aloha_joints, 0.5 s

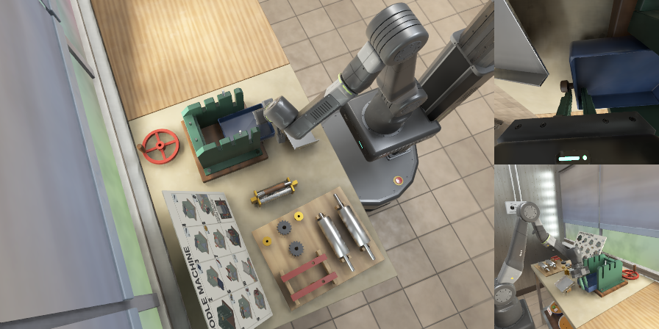R joints -1 33 104 -37 51 -62, 492 -145 43, 0 -47 -88, 100 -1 0, 17. Torso joints 291. Base. Camera 729 362 1144, -9 -30 -95, -93 37 -3
[-0.026, 0.575, 1.813, -0.652, 0.884, -1.083, 0.16, 0.291, 0.000, 0.000, 0.000]

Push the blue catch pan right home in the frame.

[-0.025, 0.575, 1.808, -0.647, 0.887, -1.089, 0.53, 0.291, 0.000, 0.000, 0.000]
